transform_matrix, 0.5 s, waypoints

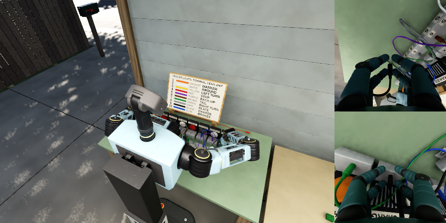R 568 -258 53, 30 11 -95, -40 92 -2, 18, tips 19 -17 131, 19 17 131, -19 18 131, -19 -17 131. L 352 -31 146, 16 -28 -95, 91 42 3, 4, tips 19 10 131, 19 -10 131, -19 -11 131, -19 11 131. Base. Camera -316 -362 1154, 63 41 -66, 49 -87 -9
right matrix: -0.865 -0.403 0.299 0.568 -0.388 0.915 0.110 -0.258 -0.317 -0.021 -0.948 0.053; gripper: 0.018; thumb: 0.019 -0.017 0.131; index: 0.019 0.017 0.131; middle: -0.019 0.018 0.131; ring: -0.019 -0.017 0.131
left matrix: -0.386 0.908 0.161 0.352 0.865 0.417 -0.278 -0.031 -0.320 0.032 -0.947 0.146; gripper: 0.004; thumb: 0.019 0.010 0.131; index: 0.019 -0.010 0.131; middle: -0.019 -0.011 0.131; ring: -0.019 0.011 0.131
base: 0.000 0.000 0.000

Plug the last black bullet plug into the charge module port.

right matrix: -0.865 -0.402 0.298 0.559 -0.388 0.915 0.109 -0.262 -0.317 -0.021 -0.948 0.094; gripper: 0.019; ring: -0.019 -0.018 0.131
left matrix: -0.478 0.858 0.188 0.375 0.819 0.513 -0.258 -0.037 -0.318 0.031 -0.948 0.165; middle: -0.019 0.025 0.107; ring: -0.019 -0.025 0.107
